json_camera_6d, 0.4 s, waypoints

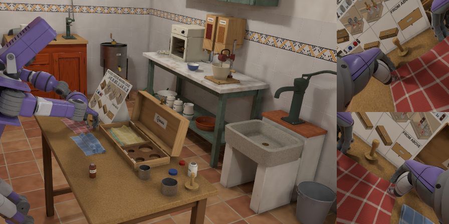R -471 83 2088, -8 93 36, 81 -15 56, 14, tips 15 32 124, 21 62 126, 4 62 125, -13 63 122. L -574 25 2218, -8 93 36, -81 15 -56, 15, tips 15 -33 124, 21 -62 126, 4 -63 126, -13 -62 122. Base. Camera 877, 8 -93 -35
{"right": {"position": [-0.471, 0.083, 2.088], "rotation": [-0.578, -0.333, 0.745, 0.812, -0.148, 0.565], "gripper": 0.014, "thumb": [0.015, 0.032, 0.124], "index": [0.021, 0.062, 0.126], "middle": [0.004, 0.062, 0.125], "ring": [-0.013, 0.063, 0.122]}, "left": {"position": [-0.574, 0.025, 2.218], "rotation": [0.578, 0.335, -0.744, -0.812, 0.149, -0.564], "gripper": 0.015, "thumb": [0.015, -0.033, 0.124], "index": [0.021, -0.062, 0.126], "middle": [0.004, -0.063, 0.126], "ring": [-0.013, -0.062, 0.122]}, "base": [0.000, 0.000, 0.000]}

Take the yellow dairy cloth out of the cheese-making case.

{"right": {"position": [-0.467, 0.082, 2.089], "rotation": [-0.578, -0.334, 0.744, 0.812, -0.148, 0.565], "gripper": 0.027, "thumb": [0.015, 0.027, 0.124], "index": [0.021, 0.068, 0.125], "middle": [0.004, 0.068, 0.125], "ring": [-0.013, 0.068, 0.122]}, "left": {"position": [-0.571, 0.024, 2.220], "rotation": [0.578, 0.334, -0.744, -0.813, 0.151, -0.563], "gripper": 0.027, "thumb": [0.015, -0.026, 0.124], "index": [0.021, -0.068, 0.125], "middle": [0.004, -0.067, 0.124], "ring": [-0.013, -0.068, 0.121]}, "base": [0.000, 0.000, 0.000]}
